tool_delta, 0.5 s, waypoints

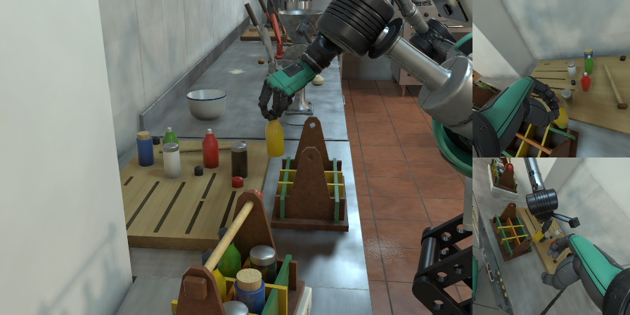R 256 237 1317, -7 100 -3, -88 -7 -47, 40, tips 15 19 124, 24 74 125, 6 75 125, -10 40 67, -21 39 60. L 75 358 1194, -21 95 24, 88 7 47, 13, tips 16 -32 124, 24 -60 126, 6 -59 125, -10 -43 56, -22 -42 51. Base. Camera 549, -1 36 93, 100 3 0

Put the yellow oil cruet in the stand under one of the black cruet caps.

R500500500500500500501t500500500i500500500m500500500r500500499l500500500 L403502469504498487487t503479493i498512496m500510496r500500500l500500500 B500500500
